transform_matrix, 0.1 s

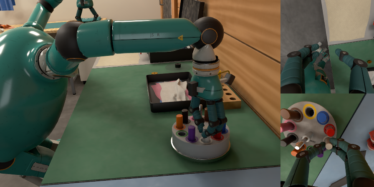R 266 -746 84, -1 -4 -100, -12 -99 4, 7, tips 0 -11 145, 12 14 146, -12 12 146. L 426 245 232, 1 0 -100, 71 -71 0, 42, tips 0 30 146, 12 -29 147, -12 -29 146. Base. Camera -164 -1115 433, 51 76 -40, 81 -58 -7
right matrix: 0.993 -0.117 -0.012 0.266 -0.118 -0.992 -0.036 -0.746 -0.007 0.037 -0.999 0.084; gripper: 0.007; thumb: 0.000 -0.011 0.145; index: 0.012 0.014 0.146; middle: -0.012 0.012 0.146
left matrix: 0.706 0.708 0.009 0.426 0.708 -0.706 0.004 0.245 0.009 0.003 -1.000 0.232; gripper: 0.042; thumb: 0.000 0.030 0.146; index: 0.012 -0.029 0.147; middle: -0.012 -0.029 0.146
base: 0.000 0.000 0.000

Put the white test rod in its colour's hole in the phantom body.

right matrix: 0.993 -0.118 -0.011 0.266 -0.118 -0.992 -0.036 -0.746 -0.007 0.037 -0.999 0.080; gripper: 0.000; thumb: 0.000 0.001 0.140; index: 0.012 0.002 0.141; middle: -0.012 0.004 0.143
